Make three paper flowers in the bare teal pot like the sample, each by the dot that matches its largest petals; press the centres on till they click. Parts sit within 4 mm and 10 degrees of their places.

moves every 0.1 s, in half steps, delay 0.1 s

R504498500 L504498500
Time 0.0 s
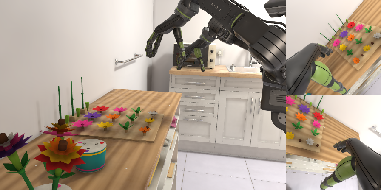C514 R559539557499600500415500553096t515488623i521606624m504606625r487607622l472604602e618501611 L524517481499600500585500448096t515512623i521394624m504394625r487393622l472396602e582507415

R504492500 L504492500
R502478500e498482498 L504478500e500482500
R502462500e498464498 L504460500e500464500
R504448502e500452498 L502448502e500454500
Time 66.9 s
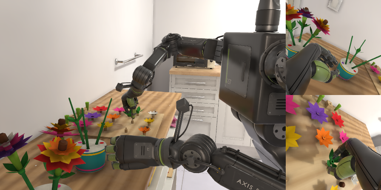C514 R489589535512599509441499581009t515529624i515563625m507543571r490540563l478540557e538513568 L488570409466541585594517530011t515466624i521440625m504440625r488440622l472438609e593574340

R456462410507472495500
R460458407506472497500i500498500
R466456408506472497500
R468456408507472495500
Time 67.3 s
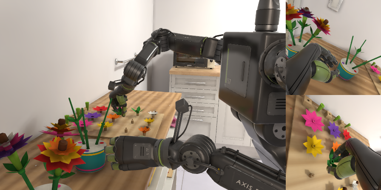C514 R479581516513598517426498568008t515530624i515563625m507543570r490540563l478540557e525507555 L488570409466540585594517530011t515466624i521440625m504440625r488440622l472438609e593574340

R470454408505472494500
R472454408505472494500m500500501
R474454409505472494500i500499500r500500501l501500501
R476452407504472496500t500501500
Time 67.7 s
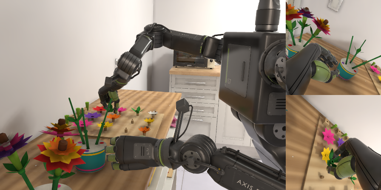C514 R472571496513596524414499551008t515530624i515562625m507543570r490540563l478540557e516502540 L488570409466540585594517530011t515466624i521440625m504440625r488440622l472438609e593574340

R478452407506472497500m500500501
R480452407506472497500
R483452405505472494500r500500501
R485452406505472494500m500500501
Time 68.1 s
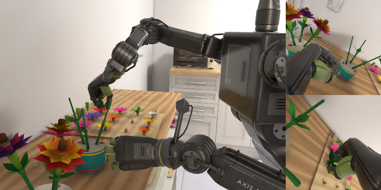C514 R467561476511594531405500532008t515530624i515563626m507543572r490540564l479540558e510498524 L488570409466540585594517530011t515466624i521440625m504440625r488440622l472438609e593574340

R485456406504474496500l500500501
R486456406504474496500
R489456404505472494500t500501500
R489458404507472495500
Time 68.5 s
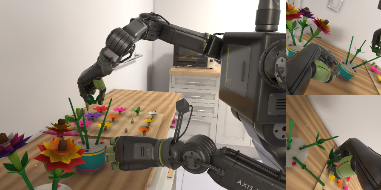C514 R463552455508593537401504512008t515530624i515563626m507543572r490540565l479540558e509494507 L488570409466540585594517530011t515466624i521440625m504440625r488440622l472438609e593574340

R491462402506472497500e506512414
R495466403504472498500e503532416
R500478415502476496500e509528422
R501490434502482496500
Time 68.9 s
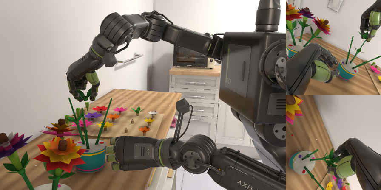C514 R460544434503590542401507492008t515529625i515563626m507543572r490540565l479540558e510496488 L488570409466540585594517530011t515466624i521440625m504440625r488440622l472438609e593574340

R503498454502486498500
R503506472502490500500
R504510486500494500500
hold
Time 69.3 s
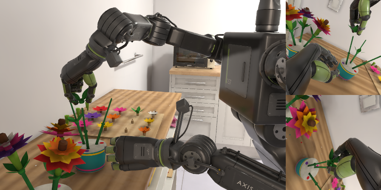C514 R460543422501589545402510481008t515529625i515563626m507543572r490540565l479540558e513498477 L488570409466540585594517530011t515466624i521440625m504440625r488440622l472438609e593574340

hold
R502498504500500502500
hold
hold
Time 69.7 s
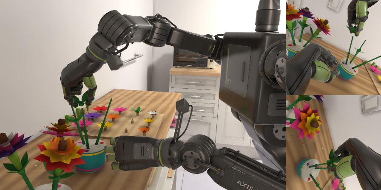C514 R460544421500589545403510480008t515529625i515563626m507543572r490540565l479540558e513498477 L488570409466540585594517530011t515466624i521440625m504440625r488440622l472438609e593574340

hold
hold
R503498506
hold
hold
